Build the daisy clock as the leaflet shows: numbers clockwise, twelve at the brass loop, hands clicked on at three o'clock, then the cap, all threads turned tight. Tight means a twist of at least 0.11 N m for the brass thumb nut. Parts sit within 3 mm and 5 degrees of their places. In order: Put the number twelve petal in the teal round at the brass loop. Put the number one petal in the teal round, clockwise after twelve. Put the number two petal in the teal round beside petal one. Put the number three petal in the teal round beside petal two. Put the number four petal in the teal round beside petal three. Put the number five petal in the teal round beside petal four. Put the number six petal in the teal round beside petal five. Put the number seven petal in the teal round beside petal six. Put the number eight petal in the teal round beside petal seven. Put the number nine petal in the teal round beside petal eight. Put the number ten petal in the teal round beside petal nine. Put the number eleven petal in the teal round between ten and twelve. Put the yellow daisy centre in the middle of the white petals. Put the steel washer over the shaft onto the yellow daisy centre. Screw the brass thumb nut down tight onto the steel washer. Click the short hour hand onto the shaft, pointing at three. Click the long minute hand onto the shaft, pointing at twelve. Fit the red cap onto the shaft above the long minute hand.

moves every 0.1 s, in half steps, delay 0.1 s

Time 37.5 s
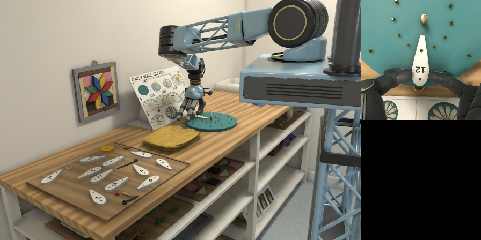C518 R518638681500600498443498418031t500471658i530624657m500525661r470621659e493528577

R500486500
R499468496
R488442482500506500500
R474424460500514498500e454452454
R447430431500524498500i500500499e436454425
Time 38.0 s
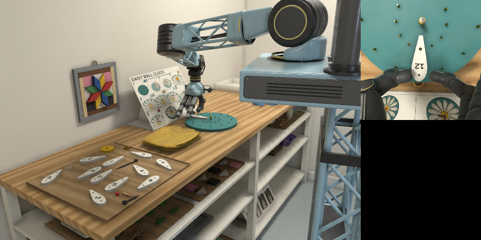C518 R517632680500600498441498419032t500471657i530624657m500526661r470625657e491525575

R430450406500532500500e428462404
R421472389498538500500i500501499e427468390
R420488383498542498500e435478391
R420496383498546498500e443482389
R418498386498550498500e449480386
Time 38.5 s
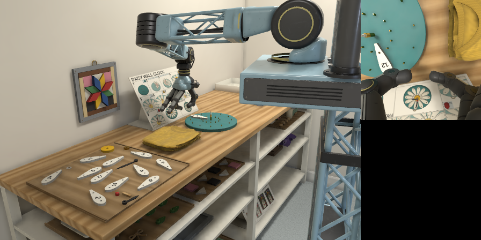C518 R500620657499600499421498439032t500471657i530625656m500526661r470624657e474516551

R420504383498554500500e457486386
R416500384498554500500e463484385
R413496389498556500500e469476388
R415504389498556500500e476484389
R411500393498558500500e480486390
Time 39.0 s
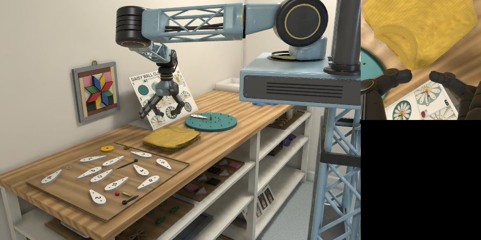C518 R479620628498600500402498483032t500471657i530625657m500526661r470624657e463511521

R407498394498558500500e486486391
R406502398500558500500
R403502401500558500500e497490403
R401500402500558500500e502492408
R399500404500556500500e505494411
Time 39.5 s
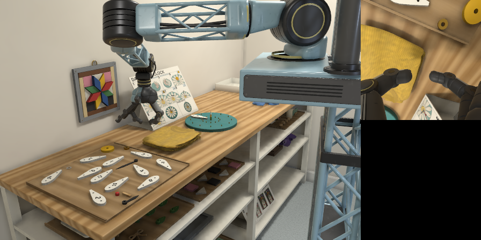C518 R455620601497600501406497535032t500471657i530625657m500526661r470624657e460507493

R398500406500552500500e507498421
R394496409500550500500e508498429
R396502409500548500500e509506435
R396504407500546502500e509510443
R398508406500542502500e510514447
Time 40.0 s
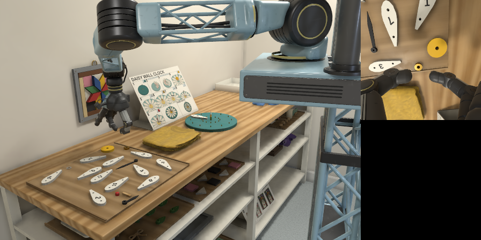C518 R428620577499600503432497574032t500471657i530625657m500526661r470624657e462507473

R398516410500538502500e508522460
R411534422500530500500e506532476
R429554439498520500500e504540491
R458556465498512502500e504538497
R485548489
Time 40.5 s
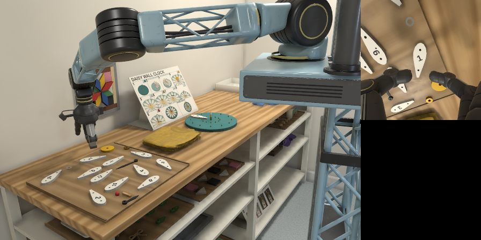C518 R404627556500600503458497591032t500471657i530625657m500526661r470624657e464514464

R500524500
hold
R502500502
hold
R500502500t500499501m500501500
